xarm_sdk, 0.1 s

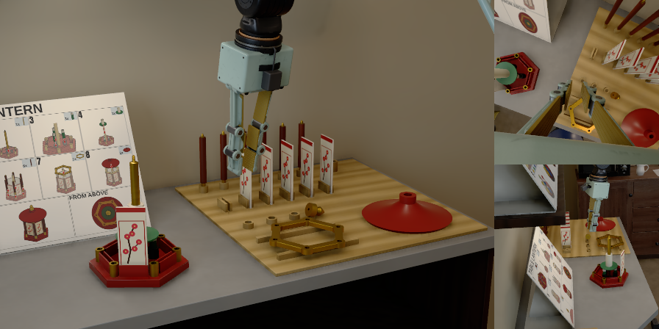R 838 178 165, 15 6 -99, 24 -97 -2, 26. Camera -580 852 675, 86 -41 -31, -44 -90 0
arm.set_servo_cartesian([837.6, 177.8, 165.0, -178.8, -9.4, 13.8])
arm.set_gripper_position(126)

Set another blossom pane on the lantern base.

arm.set_servo_cartesian([873.7, 126.0, 150.6, -180.1, -9.2, 3.6])
